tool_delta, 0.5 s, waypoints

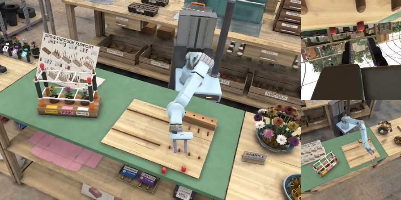R 180 992 859, 4 60 -80, 100 -1 4, 37. Base. Camera 1064, 3 63 78, 100 -5 0

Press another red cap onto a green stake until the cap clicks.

R499519519500500500500 B500500500
